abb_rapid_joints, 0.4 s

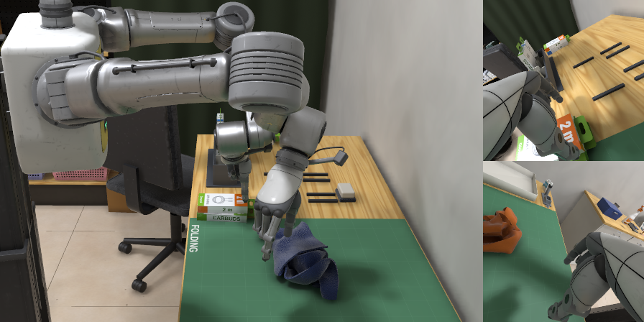R joints 96 69 -109 129 107 -92 -152, 446 -340 1013, -1 0 -100, -72 -70 1, 53, tips 11 4 134, 16 99 135, 7 47 80, -11 44 71. L joints 91 24 -109 101 -105 92 3, 490 100 899, 17 0 -99, -15 -99 -3, 56, tips 11 -2 134, 16 -101 136, 7 -47 81, -11 -43 71. Torso joints 795. Base. Camera 143 -1241 1636, 22 88 -43, 97 -23 2
T_ROB_R: MoveAbsJ [96.0,68.5,-109.1,129.3,106.6,-92.4,-152.3], vmax, fine, tool0;
T_ROB_R: g_MoveTo 52.9;
T_ROB_R: Set_thumb [10.9,3.8,134.2];
T_ROB_R: Set_index [16.2,98.8,135.3];
T_ROB_R: Set_middle [6.6,47.0,80.2];
T_ROB_R: Set_ring [-11.0,43.8,71.0];
T_ROB_L: MoveAbsJ [90.6,24.3,-109.4,101.3,-105.1,92.3,2.8], vmax, fine, tool0;
T_ROB_L: g_MoveTo 55.8;
T_ROB_L: Set_thumb [10.6,-1.8,134.1];
T_ROB_L: Set_index [16.5,-100.6,135.6];
T_ROB_L: Set_middle [7.0,-47.1,80.6];
T_ROB_L: Set_ring [-10.5,-43.4,71.5];
Set_torso [794.8];
Set_base [0.0,0.0,0.0];

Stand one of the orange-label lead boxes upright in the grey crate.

T_ROB_R: MoveAbsJ [96.0,68.5,-109.1,129.3,106.7,-92.4,-152.4], vmax, fine, tool0;
T_ROB_R: Set_thumb [10.7,3.8,134.1];
T_ROB_R: Set_index [16.2,98.2,135.3];
T_ROB_R: Set_middle [6.6,47.1,80.4];
T_ROB_R: Set_ring [-11.0,43.8,71.1];
T_ROB_L: MoveAbsJ [89.9,23.1,-109.2,100.0,-105.8,91.8,3.0], vmax, fine, tool0;
T_ROB_L: g_MoveTo 55.7;
T_ROB_L: Set_thumb [10.7,-1.8,134.1];
T_ROB_L: Set_index [16.4,-100.6,135.2];
T_ROB_L: Set_middle [7.0,-47.1,80.7];
T_ROB_L: Set_ring [-10.5,-43.4,71.6];
Set_base [-0.1,0.0,0.0];
